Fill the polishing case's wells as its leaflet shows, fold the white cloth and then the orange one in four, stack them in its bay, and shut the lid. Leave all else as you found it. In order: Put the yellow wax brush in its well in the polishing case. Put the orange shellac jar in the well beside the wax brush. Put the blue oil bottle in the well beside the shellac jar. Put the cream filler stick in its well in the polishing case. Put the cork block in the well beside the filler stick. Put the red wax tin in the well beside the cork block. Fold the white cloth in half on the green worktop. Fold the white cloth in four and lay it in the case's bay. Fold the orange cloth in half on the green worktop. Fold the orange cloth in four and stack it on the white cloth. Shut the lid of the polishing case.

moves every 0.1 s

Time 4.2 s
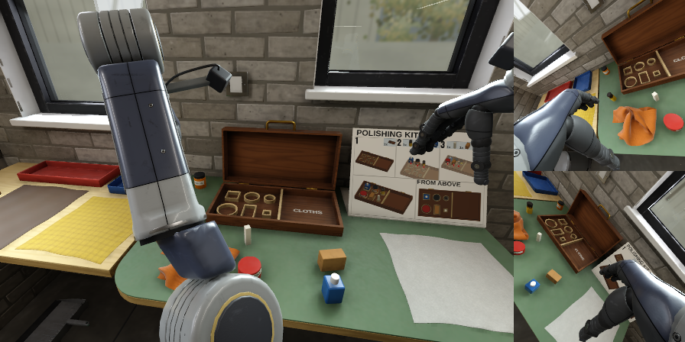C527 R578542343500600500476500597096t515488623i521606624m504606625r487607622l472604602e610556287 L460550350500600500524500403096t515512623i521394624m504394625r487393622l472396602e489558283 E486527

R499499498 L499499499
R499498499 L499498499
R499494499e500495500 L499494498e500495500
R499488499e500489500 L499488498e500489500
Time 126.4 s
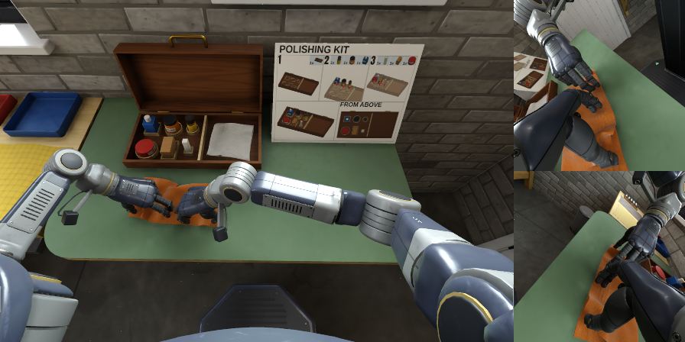C559 R459662309497600500400497507057t515508624i523580625m506580625r490540566l479539560e562611292 L424663315503600500400503504077t515503624i523410626m506411625r490460565l478461559e388601245 E500559

Rt500498500 L498500499t501472502i500510500m500510499r500500497
Rt500500501 L498501499t501483500r500500497l501499497
Rt500501501 L498502499t501492499i500504500m500504500r500500497
Rt500502500 L498502499t500496499i500504500m500504501r500500497l500500498
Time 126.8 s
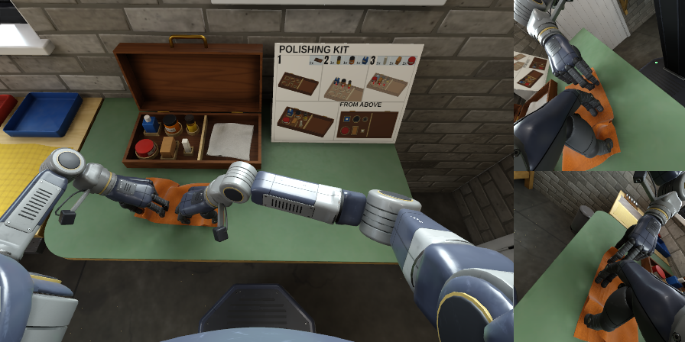C559 R459662309497600500400497507057t515508625i523580625m506580625r490540566l479539560e562611292 L422663315503600500400503504050t515485625i523419626m506420624r490460561l479460555e387600245 E500559

Rt500503500 L498501499i500504499m500504500r500500497l500500498
Rt500504500 L498501500500500500500i500504499m500504500r500499498
Rt500505500 L497501500i500503500m500504500
L497501499r500499501l500500501
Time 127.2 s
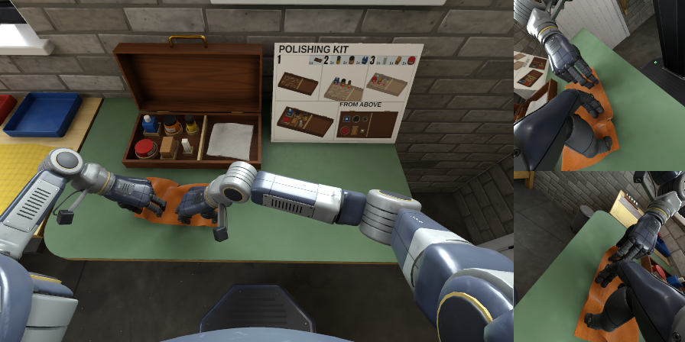C559 R459662309497600500400497507056t515509624i523580625m506580625r490540566l479539560e562611292 L421663315502600500400502504042t515481624i523423625m506425625r490459559l479460553e387600245 E500559

Rt500506500 L497501499i500502500r500500502l500500502
Rt500506500 Lm500502500r500500503l500500503
Rt500506500 L499500499i500502500r500500503
R501499499t501506500 L500497499l501501502
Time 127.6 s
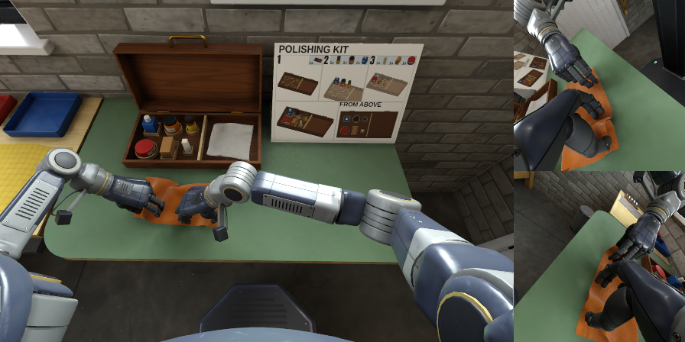C559 R459662309497600500400497507053t515512624i523580625m506580625r490540566l479539560e562611292 L420663315502600500400502504040t515481624i523425625m506427625r490459562l478460556e387600245 E500559

R501495499t501506500 L500493500i500501500r500500502
R501488499 L501487500i500501500
R501481499t500499500 L501482499t500507500i500492500m500490501r499500502l500500502
R501479499t499497500 L501479498t500515500i500484500m500481500
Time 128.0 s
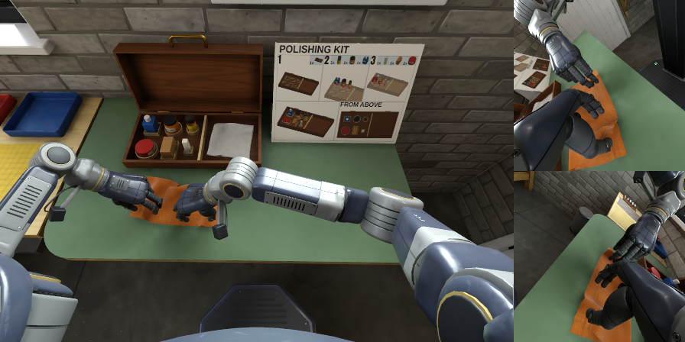C559 R459657309497600500400497507049t515516624i523580625m506580625r490540566l479539560e563611292 L420657315503600500400503504049t515486624i523421625m506422625r490459565l479461559e386599244 E500559

R501481499 L501480498t500516500i500484500m500482500r500500502
R501488499 L501488499
Rt500499500
L501499500
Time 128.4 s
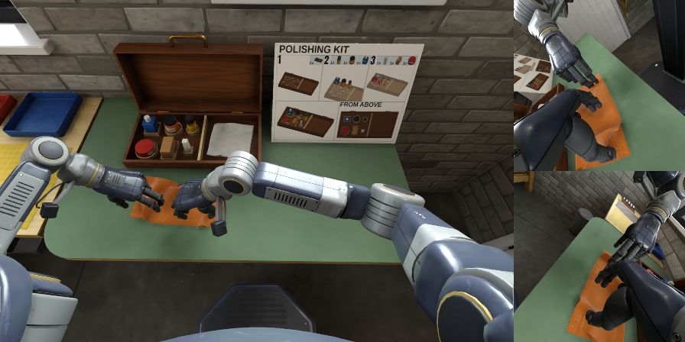C559 R459653309497600500400497507051t515514624i523580625m506580625r490540566l479539560e563609293 L420653314503600500400503504077t515499624i523408625m506407625r490459566l479461559e385597244 E500559

hold
R502499499t500504500i500496500m500496500 L502499499t500495500i500504500m500504500
R511495501500501501500t500505500i500495500 L509499502t500492500i500503500r500500499e499498506
R522492503500502502500t500505500i500495500m500495500e521501492 L517498506500501501500t500497500r500501500
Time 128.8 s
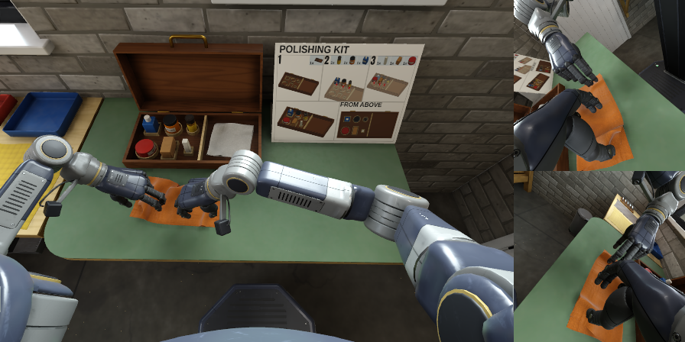C559 R462651309496600500400496508044t515517624i523576625m506576625r490540566l479539560e565610293 L423653316503600500400503504068t515494624i523411625m506411625r490459566l479461559e385597245 E500559

R535488505501504503500t500504500i500499500m500499500l500500499e532504483 L522497509t500492500i500504500m500504500
R545485506501506505500t501510498i500496499m500495499r500501498l500500498e539507473 L523497511500502501500t500501500i500501500m500501500
R550483507501508506500t500502500i500499500m500499500r500501500l501500500e542507465 L524497510500503501500
R550483507501508506500t500498500r500500501l500500501e539505461 L524499510501502501500
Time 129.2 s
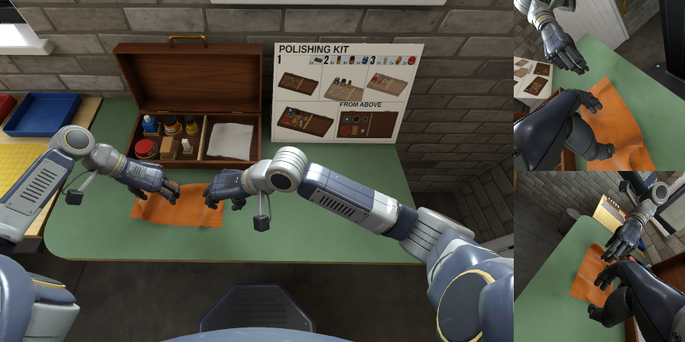C559 R481645313488599503402487517035t515523624i523574625m506573625r490541565l479539559e581612281 L432652320501600499400501507066t515494624i523412625m506412625r490460566l479461559e385597252 E500559

R548483506501507506500l500500501e534501463 L523502510501502501500m500499500
R544485506500506505500e530497467 L521506508500502501500
R535489505500505503500e522495477 L518509506500502500500
R525492504500503502500e515495486 L514511504
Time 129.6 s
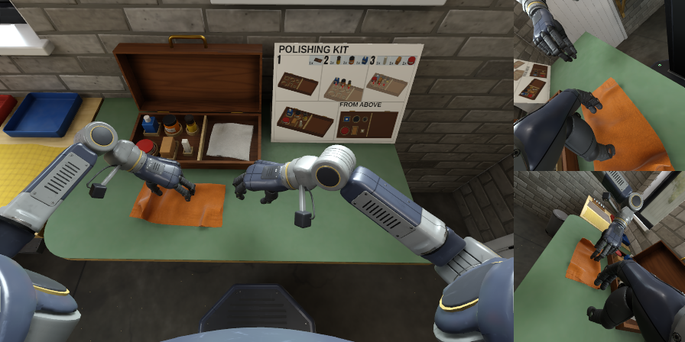C559 R497639316481598505405480526039t515520624i524574625m506574625r490540566l478539560e593612267 L441655324500600500401500510068t515495624i523412625m506412625r490460566l479461559e387598259 E500559

R513496502e507497494 L507507502
L502502500
hold
hold
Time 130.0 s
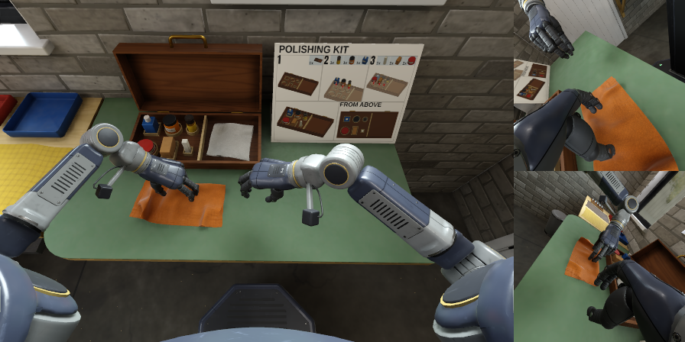C559 R499639316481598505406480526039t515520624i523574625m506574625r490540566l478539560e595611265 L442656325500600500401500510068t515495624i523412625m506412625r490460566l479461559e389599261 E500559

L499507495t500496500i500504500m500504500
L498515491t500495500i500505500m500505500
L498517493t500495500i500505500m500505500
L499515496501500501500t500495500i500505500m500505500
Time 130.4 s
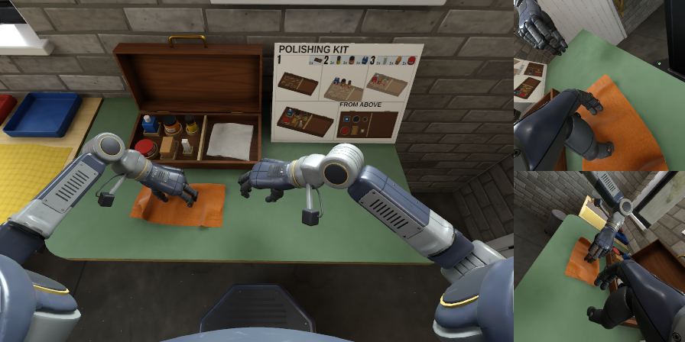C559 R499639316481598505405480526039t515520624i524574625m506574625r490540566l478539560e595611265 L441662322500600500401500510058t515490624i523417625m506417625r490460566l479461559e390601258 E500559

L500509498t500495500i500505500m500505500
L501503499500500500500t500496500i500505500m500505500
Lt500496500i500505500m500505500
Lt500496500i500505500m500505500
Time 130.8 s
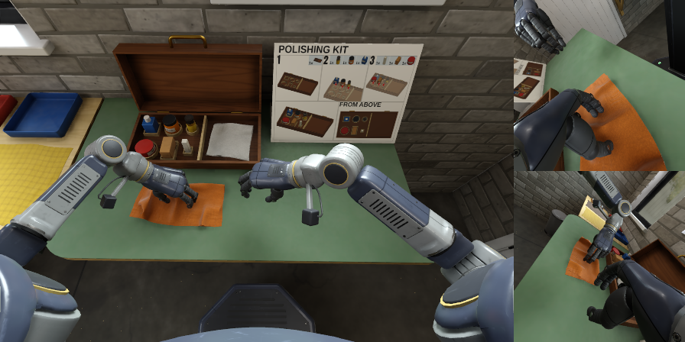C559 R499639316481598505405480526039t515520624i523574625m506574625r490540566l478539560e595611265 L441663323500600500401500510051t515488624i523421625m506422625r490460566l479461559e390602258 E500559

Lt500495500i500505500m500505500
R500499499 Li500505500m500504500
Lt500495500i500505500m500504500
Lt500495500i500505500m500504500
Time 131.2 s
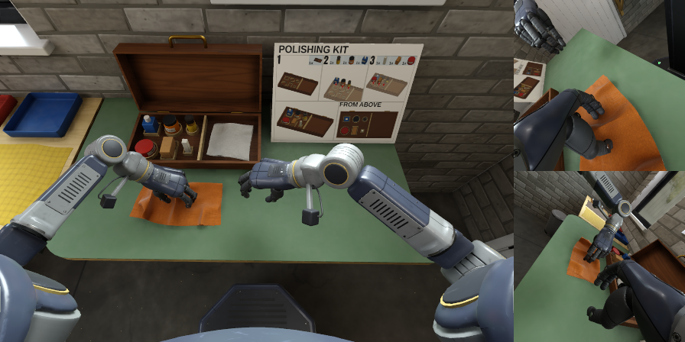C559 R499639316481598505406480526039t515520624i524574625m506574625r490540566l478539560e595611265 L441663323500600500401500510044t514485624i523426625m506427625r490460566l479461559e390602258 E500559

L499503499t501495500i500505500m500504500
Lt501495500i500505500m500504500
Lt501494500i500505500m500504500
Li500505500m500504500
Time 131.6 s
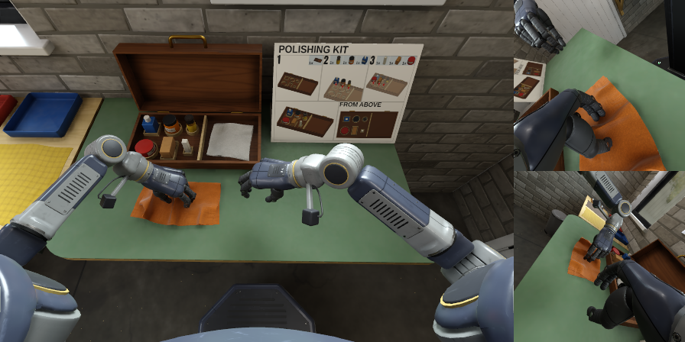C559 R499639316481598505405480526039t515520624i524574625m506574625r490540566l478539560e595611265 L441663323500600500401500510036t515482625i524430625m506432625r490460566l479461559e390602258 E500559

Lt500494500i500505500m500505500
L500502499t500494500i500505500m500505500
Lt500494500i500505500m500505500
Lt500493500i500505500m500505500
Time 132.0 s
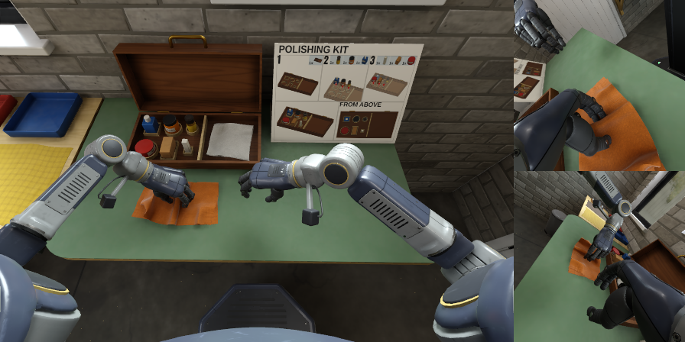C559 R499639316481598505405480526039t515520624i524574625m506574625r490540566l478539560e595611265 L441663323500600500401500510026t515478625i524436626m506438625r490460566l479461559e390602258 E500559

Lt500493500i500506500m500505500
L500502499t501493500i500506500m500505500
Lt501492500i500506500m500505500
L500501499t501492499i500506500m500505500
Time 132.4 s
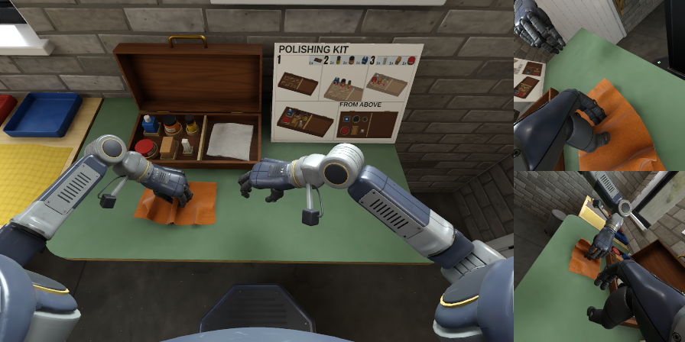C559 R499638316481598505405480526039t515520624i524574625m506574625r490540566l478539560e595611265 L441663323500600500401499510013t515472625i524443626m506444625r490460566l479461559e390602258 E500559

Lt500492499i500506500m500505500
Lt500492500i500506500m500505500
Lt500494500i500507499m500506500
Lt500493499i500506498m500506499
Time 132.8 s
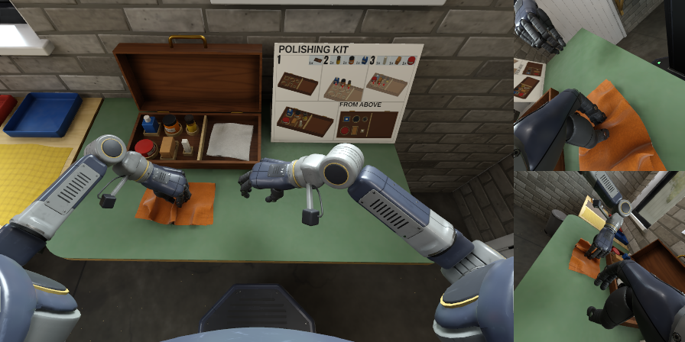C559 R499638316481598505405480526039t515520624i523574625m506574625r490540566l478539560e595611265 L441663322500600500401500510003t515467626i524450626m507448627r490460566l479461559e390602258 E500559

L500501499t501488497i499506498m499506497
Lt502476491i496511495m498511493r500499498l500500498
Lt504465484i494516493m498516490r500500497
Lt505464482i494517492m499516490r500500497l501500497
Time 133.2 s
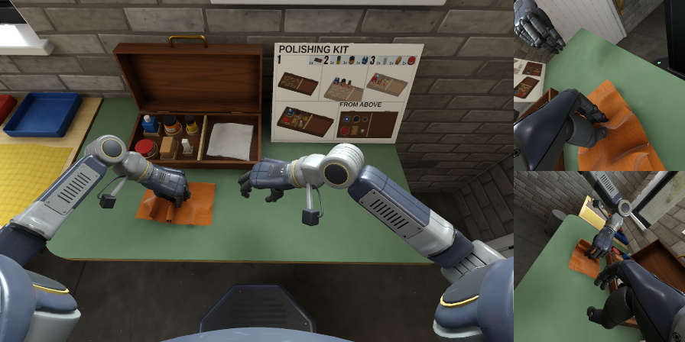C559 R499638316481598505405480526039t515520624i524574625m506574625r490540566l478539560e595611265 L441663322500600500401500510000t514463624i524451625m505451625r490460564l479461557e390602258 E500559

Lt505466483r500500497
Lr500500497l501499498
L500497499500499500500t505465483r500500497l500500498
L500488499500497500500r500500497l500500498
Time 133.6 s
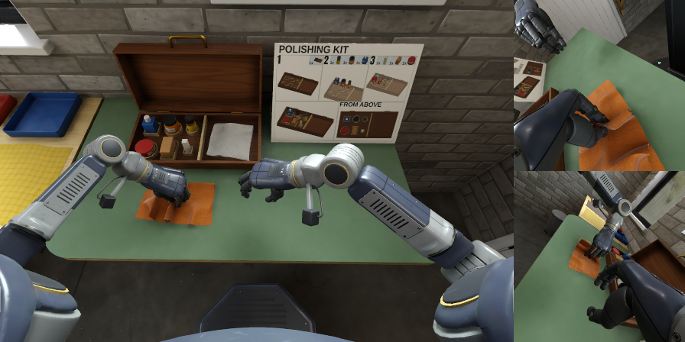C559 R499638316481598505405480526039t515520624i524574625m506574625r490540566l478539560e595611265 L441662322500600500400500509000t515463624i524451625m506451625r491460560l479460555e390602257 E500559

L500478499500495500500l500500498
L501469499500491500500r500499497l500499498e491491494
L502463499500487500500l500499498e490490492
L505459500500486500500e491490493
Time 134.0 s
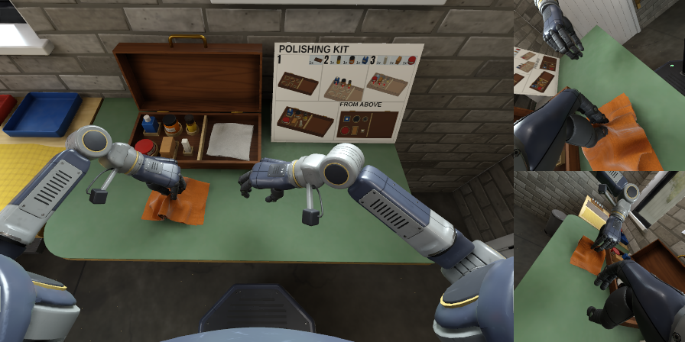C559 R499638316481598505405480526039t515520624i524574625m506574625r490540566l478539560e595611265 L441648322500600500400500494000t515463624i524451625m506451625r491459557l479459552e387599254 E500559

L508461500500486500500r499499499l500499499
L510471500500485500500
L511481501500484500500r499499499l500499499
L510488501500483500500r500498499
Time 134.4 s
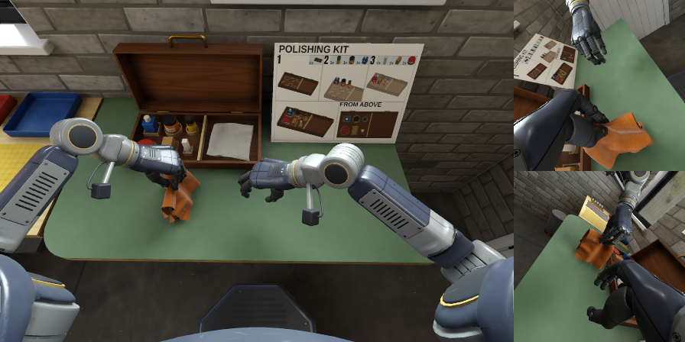C559 R499638316481598505405480526039t515520624i523574625m506574625r490540566l478539560e595611265 L446636323499600500404499471000t515463624i524451625m506451625r490458556l478458551e385597252 E500559

L509491500500483500500
L509493500500483499500
L510494500500483499500
L509495500500483500500e502503497
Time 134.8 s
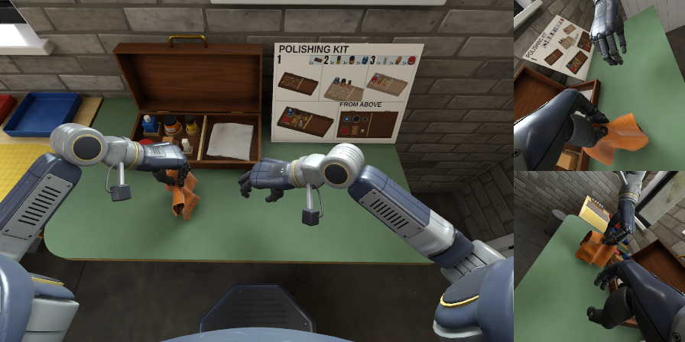C559 R499638316481598505405480526039t515520624i524574625m506574625r490540566l478539560e595611265 L450634324500600500415500447000t515463624i524451625m506451625r490457556l478458551e386599249 E500559

L509494500500483501500e502503499
L509494500500482501500e504505499
L510495500501482500500e506507500
L510495501501483500500
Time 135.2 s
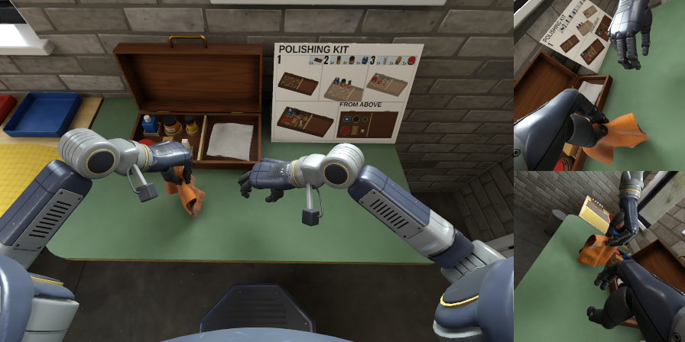C559 R499638316481598505405480526039t515520624i523574625m506574625r490540566l478539560e595611265 L453631324499600500432500427000t515463624i524451625m506451625r490457556l478458551e388601248 E500559

L510494501500484500500
L510493500500485500500
L509494500500487500500
L508495500500490500500
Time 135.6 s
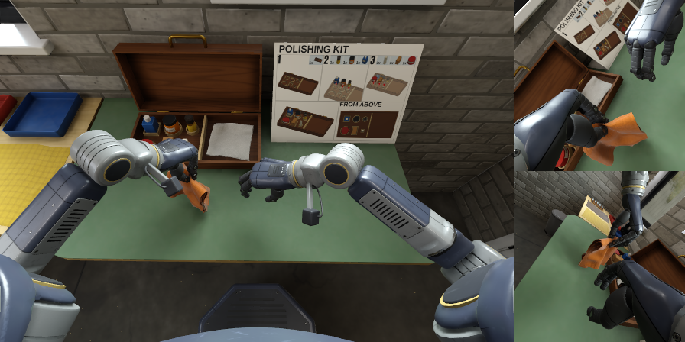C559 R499638316481598505405480526039t515520624i523574625m506574625r490540566l478539560e595611265 L457629325500600500449500414000t515462624i524451625m506451625r490457556l478458551e391605251 E500559

L506496500500493500500
hold
L501499499500499500500
hold
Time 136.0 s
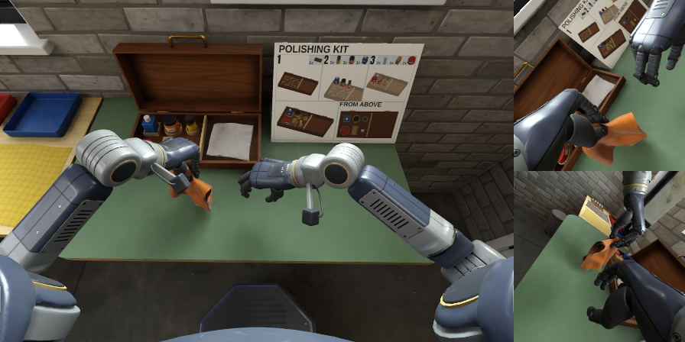C559 R499638316481598505405480526039t515520624i524574625m506574625r490540566l478539560e595611265 L458628325500600500453500412000t515462624i524451625m506451625r490457556l478458551e393606253 E500559

hold
hold
hold
L500500499
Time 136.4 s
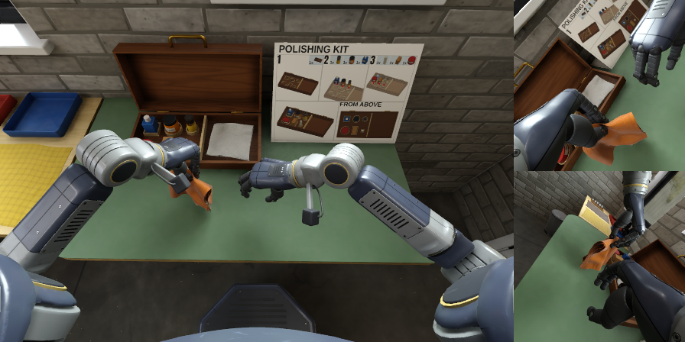C559 R499638316481598505405480526039t515520624i524574625m506574625r490540566l478539560e595611265 L459628325500600500453500412000t515462624i524451625m506451625r490457556l478458551e393606253 E500559

L500501499
hold
hold
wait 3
R511495501500501500500 L506499501500497500500
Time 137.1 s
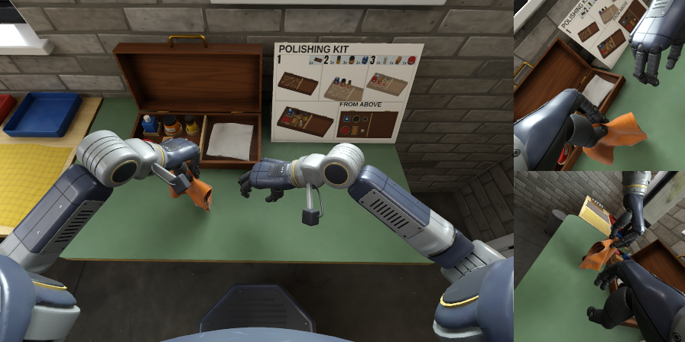C559 R499638316481598505405480526039t515520624i524574625m506574625r490540566l478539560e595611265 L458629325500600500453500412000t515462624i524451625m506451625r490457556l478458551e393606253 E500559

R523490503500503500500 L511500504500494500500
R534485505500507500500 L515501506500491500500
R542482506500509500500 L516501507500489500500
R545481506500510500500 L517500509501486500500
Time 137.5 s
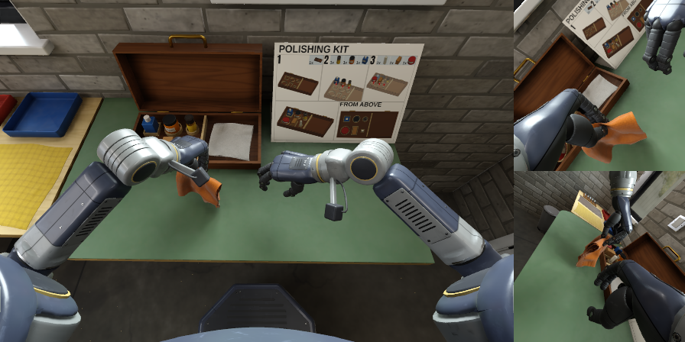C559 R513632318481598507408480534039t515520624i523574625m506574625r490540566l478539560e602608257 L464629328500600500464500407000t515462624i524451625m506451625r490457556l478458551e398609259 E500559

R542482506500509500500 L518501512501485500500
R533486504500506499500 L521503519500486500500
R523490503500504499500 L522504527500489500500e520497538
R511495502 L518505536e515491536
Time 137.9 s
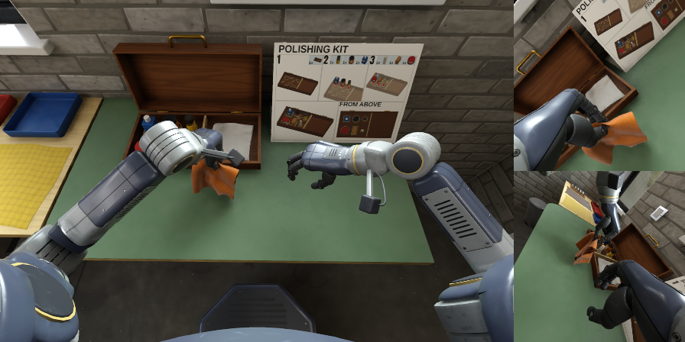C559 R528626321482598509412480544039t515520624i523574625m506574625r490540566l478539560e606605250 L473630337500600500484500401000t515462624i524451625m506451625r490457556l478458551e407611273 E500559

R503498500 L511507543e511488530
L505508545e509488525
L501509546e508488523
L500510546e509488522
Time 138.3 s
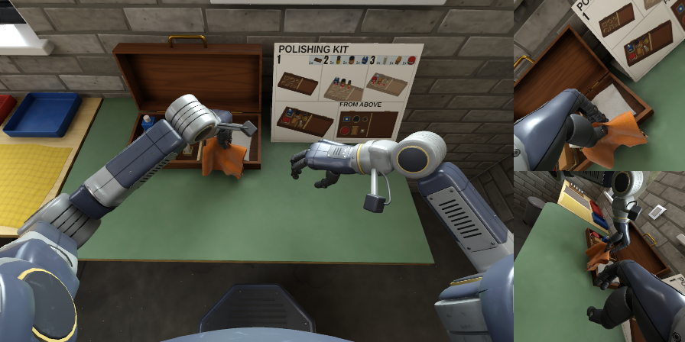C559 R529626321483598509412480544039t515520624i523574625m506574625r490540566l478539560e606605249 L476634356499600499485499401000t515462624i524451625m506451625r490457556l478458551e411605285 E500559

L500511545e511487522
L500514544e512488520
L499518542e514490518
L499522536e515493514
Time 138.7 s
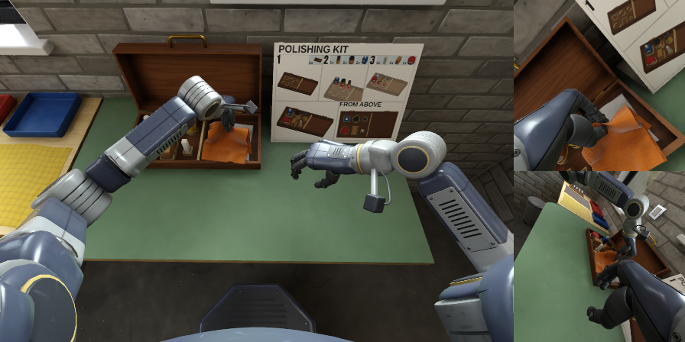C559 R529626321483598509412480544039t515520624i523574625m506574625r490540566l478539560e606605249 L476641376500600499485499401000t515462624i524451625m506451625r490457556l478458551e417600295 E500559

L499525528e514496511
L499524519
L498522513
L498517508
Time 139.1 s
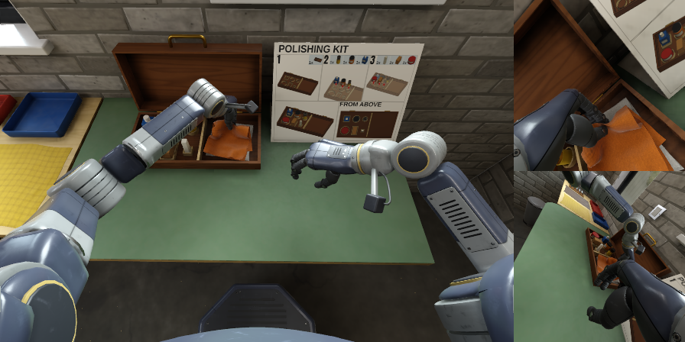C559 R529626321483598509412480544039t515520624i523574625m506574625r490540566l478539560e606605249 L476651385500600500485500401000t515462624i524451625m506451625r490457556l478458551e422599298 E500559

L499513505
L499507502
hold
hold
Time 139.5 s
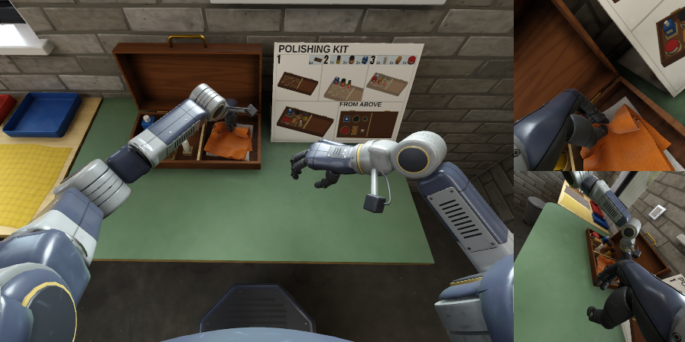C559 R529626321483598509412480544039t515520624i523574625m506574625r490540566l478539560e606605249 L476655387500600500484500401000t515462624i524451625m506451625r490457556l478458551e424600298 E500559

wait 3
R499499499
R498500499
hold
hold
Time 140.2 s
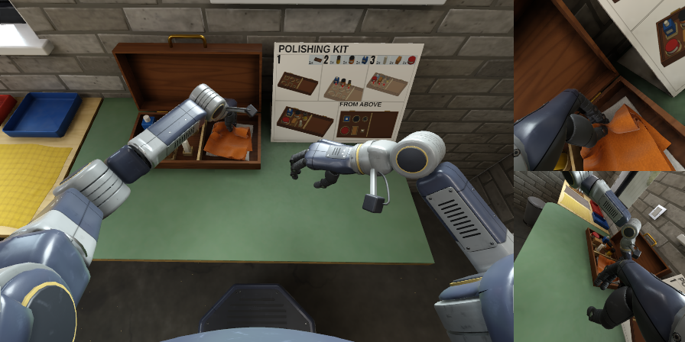C559 R528626321483598509412480544039t515520624i523574625m506574625r490540566l478539560e606605249 L476655387500600500484500401000t515462624i524451625m506451625r490457556l478458551e424600298 E500559

hold
R500499499
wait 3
L499499501t504468485i495516493m498514492
L499499503t502483493i498503498m500502497r500500503l500500502
L500500504t501506499i501486501m500484500r500504505l501502506
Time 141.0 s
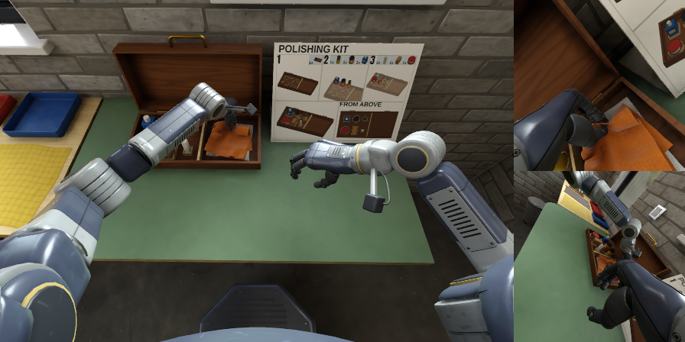C559 R528626321483598509412480544039t515520624i523574625m506574625r490540566l478539560e606605249 L476655388500600500485500401000t515461624i523448626m507449625r490457557l478458552e424599299 E500559

L500500505t500517500i501478500m500475501r500501506l501502505
L500497506t499521501i500479499m499478500r500501504l500501503
L499494507t499514501m499489500r500500502l500500502
L499487505t500505500i500496500m500498500r500500502
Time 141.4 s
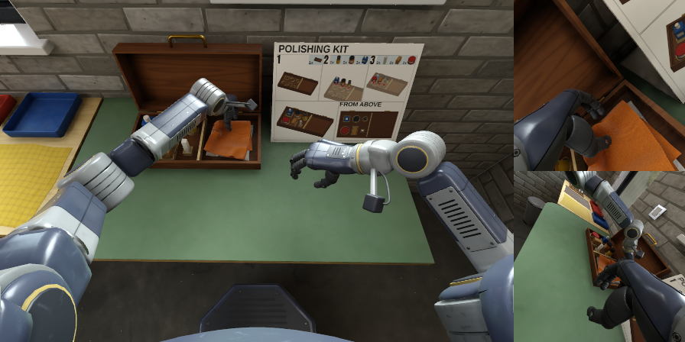C559 R528626321483598509412480544039t515520624i523574625m506574625r490540566l478539560e606605249 L476653391500600500485500401039t515480624i524426625m506426625r490459563l478460557e426598301 E500559

L500481502r500500502l500500502
L505480495500501500500t500499500r500500502
L510484487500503500500r500500502
L514492480500506500500e494502496
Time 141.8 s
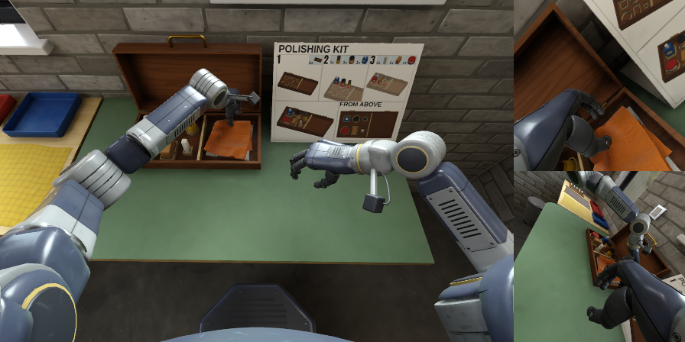C559 R528626321483598509412480544039t515520624i523574625m506574625r490540566l478539560e606605249 L479646388500600500481500402038t515480624i524427626m506426625r490459565l478460558e424596301 E500559

L516500477500508500500l501501501e494504494
L515503478500508500500r500501501
L512503482500506500500
L506501490
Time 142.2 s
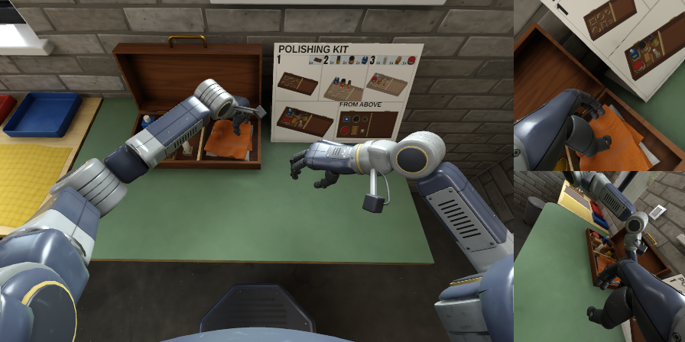C559 R528626321483598509412480544039t515520624i523574625m506574625r490540566l478539560e606605249 L485647380500600501472500404038t515480624i524427626m506427625r490460566l479461559e422599298 E500559

hold
hold
L490499501499499500500
L481499503500497500500
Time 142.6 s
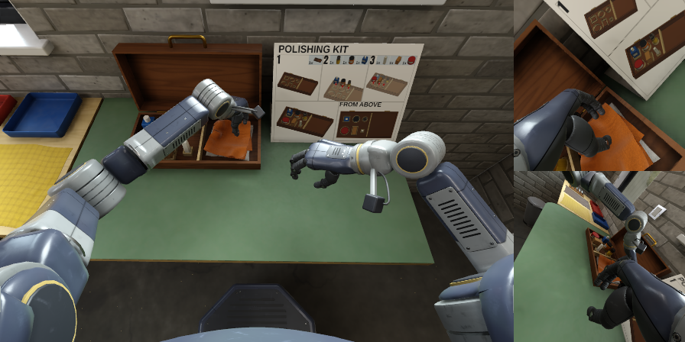C559 R528626321483598509412480544039t515520624i523574625m506574625r490540566l478539560e606605249 L482647381500600500473500404038t515480624i524427626m506427625r490460566l479461559e422599298 E500559

L473499505500494500500
L469500506500493500500
L468503507500493499500
L470507506500494499500e491500495
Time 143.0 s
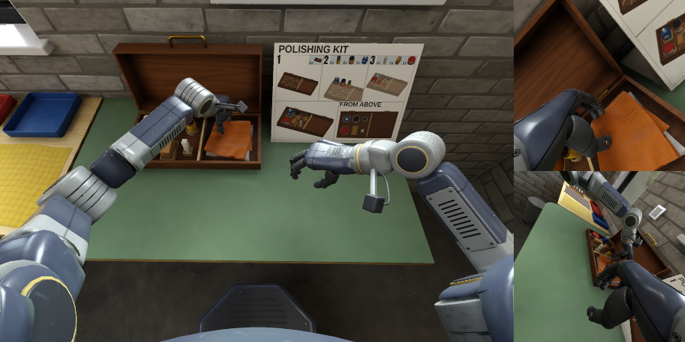C559 R528626321483598509412480544039t515520624i523574625m506574625r490540566l478539560e606605249 L470648384501600500483500402038t515480624i524427626m506427625r490460566l479461559e418600295 E500559

L479516504500496500500e495502496
L489524502e501505497
L496524499
L499515499
